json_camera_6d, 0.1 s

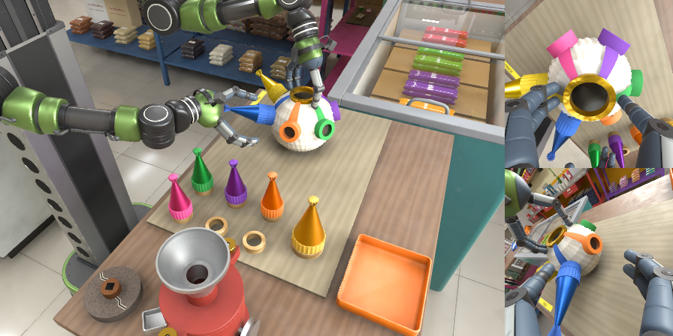R -2 -121 897, 89 16 43, -3 95 -30, 101, tips 0 -60 145, 12 58 146, -12 58 146. L 134 -195 956, 2 72 70, 45 62 -65, 84, tips 0 51 145, 12 -50 146, -12 -50 146. Base. Camera 688, -3 -72 -69
{"right": {"position": [-0.002, -0.121, 0.897], "rotation": [0.460, -0.251, -0.852, -0.026, 0.955, -0.296], "gripper": 0.101, "thumb": [0.000, -0.060, 0.145], "index": [0.012, 0.058, 0.146], "middle": [-0.012, 0.058, 0.146]}, "left": {"position": [0.134, -0.195, 0.956], "rotation": [0.894, -0.324, 0.310, 0.448, 0.615, -0.649], "gripper": 0.084, "thumb": [0.000, 0.051, 0.145], "index": [0.012, -0.050, 0.146], "middle": [-0.012, -0.050, 0.146]}, "base": [0.000, 0.000, 0.000]}

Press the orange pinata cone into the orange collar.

{"right": {"position": [0.014, -0.097, 0.847], "rotation": [0.624, -0.218, -0.751, -0.044, 0.949, -0.312], "gripper": 0.102, "thumb": [0.000, -0.059, 0.145], "index": [0.012, 0.059, 0.146], "middle": [-0.012, 0.059, 0.146]}, "left": {"position": [0.135, -0.195, 0.955], "rotation": [0.668, -0.527, 0.526, 0.744, 0.446, -0.497], "gripper": 0.084, "thumb": [0.000, 0.051, 0.145], "index": [0.012, -0.050, 0.146], "middle": [-0.012, -0.050, 0.146]}, "base": [0.000, 0.000, 0.000]}
